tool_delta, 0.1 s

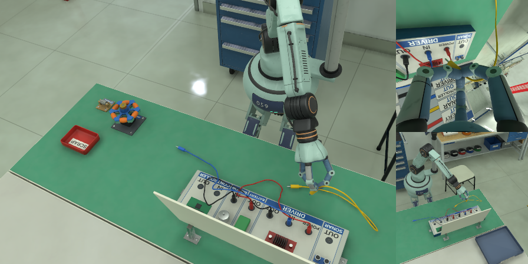R 261 1014 636, 16 75 -64, 52 -62 -59, 0, tips 0 -9 130, 8 0 135, -8 1 134. Base. Camera 1191, -7 75 66, 100 9 0

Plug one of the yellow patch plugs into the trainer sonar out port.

R493526514491485524519t500514489i471488470m528488471
